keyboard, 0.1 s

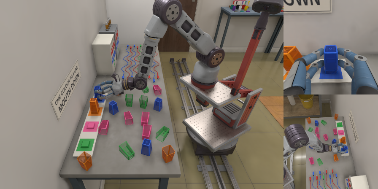R -247 615 832, -96 28 0, 0 -1 100, 30, tips 18 -23 147, 18 24 147, -18 26 147, -18 -25 147. Base. Camera 680, 0 61 79, 100 0 0

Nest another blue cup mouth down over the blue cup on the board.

-
